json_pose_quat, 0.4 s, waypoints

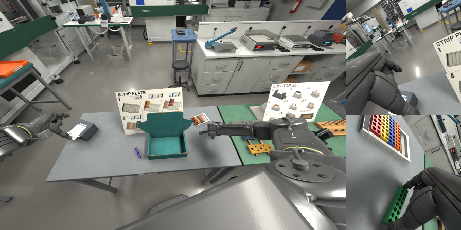R 438 -436 16, -16 -26 -95, 85 -52 0, 52, tips 13 -5 104, 13 82 106, 6 36 62, -8 34 55, -18 33 50. L 497 275 355, 29 -22 -93, -96 -7 -29, 59, tips 13 10 103, 13 -86 105, 5 -36 62, -9 -34 56, -18 -33 50. Base. Head -19 50. Camera 126 -25 725, 61 -21 -77, -33 -95 0
{"right": {"position": [0.438, -0.436, 0.016], "rotation": [0.075, 0.861, 0.484, -0.134], "gripper": 0.052, "thumb": [0.013, -0.005, 0.104], "index": [0.013, 0.082, 0.106], "middle": [0.006, 0.036, 0.062], "ring": [-0.008, 0.034, 0.055], "little": [-0.018, 0.033, 0.050]}, "left": {"position": [0.497, 0.275, 0.355], "rotation": [0.025, -0.707, 0.682, -0.184], "gripper": 0.059, "thumb": [0.013, 0.010, 0.103], "index": [0.013, -0.086, 0.105], "middle": [0.005, -0.036, 0.062], "ring": [-0.009, -0.034, 0.056], "little": [-0.018, -0.033, 0.050]}, "base": [0.000, 0.000, 0.000], "head": [-0.332, 0.874]}

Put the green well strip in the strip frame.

{"right": {"gripper": 0.033, "thumb": [0.013, 0.007, 0.106], "index": [0.013, 0.075, 0.108], "middle": [0.006, 0.036, 0.060], "ring": [-0.008, 0.034, 0.054], "little": [-0.018, 0.033, 0.048]}, "left": {"position": [0.498, 0.275, 0.355], "thumb": [0.013, 0.010, 0.104], "index": [0.013, -0.089, 0.104], "middle": [0.005, -0.037, 0.061], "ring": [-0.009, -0.034, 0.055]}, "head": [-0.331, 0.874]}
